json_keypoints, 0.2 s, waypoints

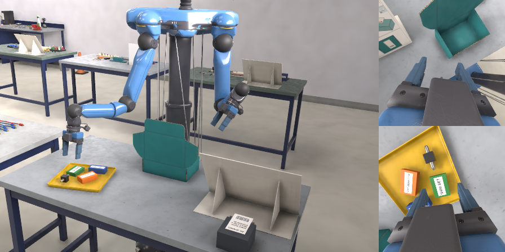R 391 -628 107, 17 -12 -98, -57 -82 0, 70. L 457 107 263, 17 -57 -80, -96 -27 -2, 70. Base. Camera 2146 -393 894, -92 19 -34, 19 98 4
{"right": {"points": [370.2, -613.2, 223.9, 416.6, -590.8, 106.6, 365.2, -664.4, 106.6]}, "left": {"points": [436.0, 175.5, 359.5, 413.4, 95.0, 262.4, 499.8, 119.1, 263.8]}, "base": [0.0, 0.0, 0.000]}

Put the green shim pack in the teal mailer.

{"right": {"points": [377.4, -605.5, 165.7, 423.8, -583.0, 48.4, 372.6, -656.8, 48.4]}, "left": {"points": [436.8, 175.1, 359.7, 414.2, 94.7, 262.6, 500.6, 118.8, 263.9]}, "base": [0.2, -0.1, 0.001]}
